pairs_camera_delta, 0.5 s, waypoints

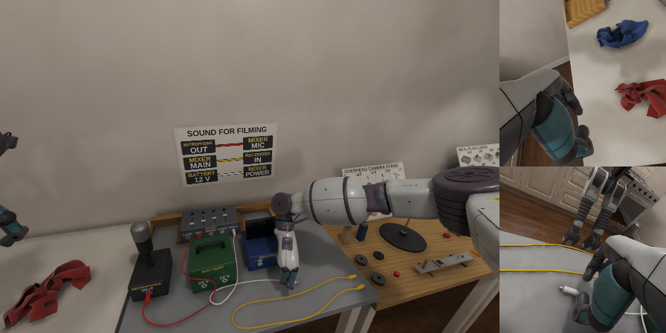R 132 385 679, 1 90 44, -17 44 -88, 11, tips 24 36 133, 26 80 135, 9 54 93. L -522 177 404, 23 83 51, 85 -42 31, 10, tips 24 -36 133, 26 -80 136, 8 -54 93. Base. Head -14 24. Camera 664, 0 -91 -41

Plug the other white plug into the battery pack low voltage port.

R: position x=+5 y=+33 z=+14 rotation rx=+0.4 ry=-2.6 rz=-1.1 grip=-1 thumb thumb_x=+0 thumb_y=+0 thumb_z=+0 index index_x=+0 index_y=+0 index_z=+0 middle middle_x=+0 middle_y=+0 middle_z=+0 | L: position x=+0 y=+0 z=+0 grip=+1 thumb thumb_x=+0 thumb_y=+0 thumb_z=+0 index index_x=+0 index_y=+0 index_z=+0 middle middle_x=+0 middle_y=-1 middle_z=+0 | base forward=+0 left=+0 turn_left=+0.0
